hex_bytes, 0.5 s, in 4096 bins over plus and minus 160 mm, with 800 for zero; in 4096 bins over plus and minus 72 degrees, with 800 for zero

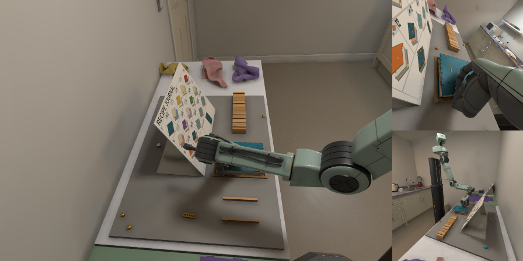R 55 771 632, 1 100 3, 63 -3 78, 2, tips 20 40 127, 28 70 130, 8 52 85, -13 49 76. Base. Camera 817, -6 67 74, 100 8 0

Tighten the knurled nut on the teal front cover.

7F27E77FA8017F1AD6FFF8118227FC8027E48028008017BC80080E7CD800800800
